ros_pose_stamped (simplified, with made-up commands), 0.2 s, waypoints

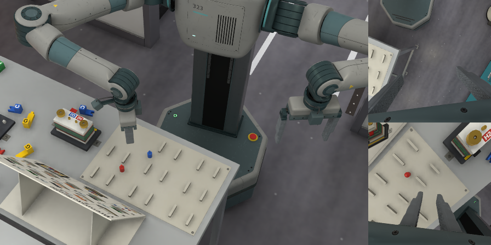R 517 -159 947, -1 -1 -100, -88 -47 1, 33. L 449 361 1092, 0 0 -100, -39 92 0, 128. Base. Camera 1326 264 2279, -56 -17 -81, -31 95 2
right_pose: {position: {x: 0.5168, y: -0.1586, z: 0.9473}, orientation: {x: 0.857, y: -0.515, z: -0.001, w: 0.007}}
right_gripper: {position: 0.0331}
left_pose: {position: {x: 0.4493, y: 0.3609, z: 1.0918}, orientation: {x: -0.197, y: 0.980, z: 0.000, w: 0.000}}
left_gripper: {position: 0.1280}
base: {forward: 0.0000, left: 0.0000, turn_left: 0.000}

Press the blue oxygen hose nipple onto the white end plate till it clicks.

right_pose: {position: {x: 0.5168, y: -0.1010, z: 0.9235}, orientation: {x: 0.807, y: -0.591, z: 0.001, w: 0.002}}
left_pose: {position: {x: 0.4493, y: 0.3612, z: 1.0918}, orientation: {x: -0.197, y: 0.980, z: 0.000, w: 0.000}}
